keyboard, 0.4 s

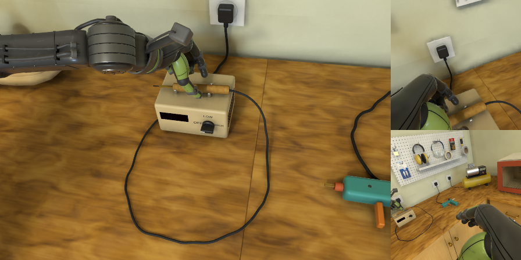R -195 274 -232, -12 62 78, 95 -15 27, 96, tips 15 -12 123, 21 106 124, 4 106 125, -13 107 122, -28 104 102. L -28 469 495, 42 91 -3, -22 7 -97, 25, tips 14 -17 124, 15 -71 125, 7 -44 73, -10 -41 64, -22 -40 57. Camera 585, -6 78 62, 100 8 0

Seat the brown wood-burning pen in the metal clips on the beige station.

L> a26 r53 s23 x5 thumb 1 -4 0 little 0 0 2
